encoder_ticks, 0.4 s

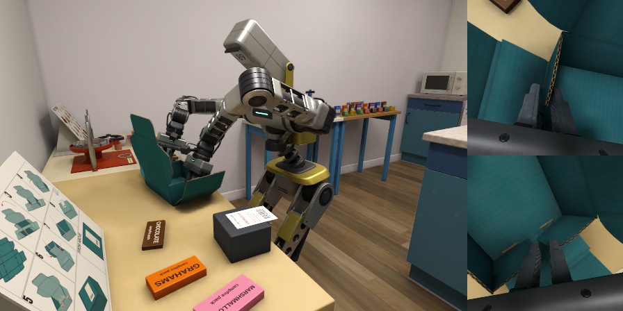R joints 88 57 -90 123 67 -84 -13, 442 -220 78, 38 -7 -92, 91 -16 38, 14. L joints 114 5 -125 109 -108 60 -66, 443 5 41, 50 3 -87, 6 -100 0, 17. Torso joints 306. Base. Camera 783 816 432, -53 -80 -29, -83 56 -2
3053,2694,1023,3443,2805,1090,1899,14,3349,2103,621,3288,817,2732,1294,17,306,0,0,2048

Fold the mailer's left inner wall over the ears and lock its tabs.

3039,2693,1013,3435,2793,1108,1899,14,3405,2200,712,3271,1024,2742,1105,45,305,0,0,2048
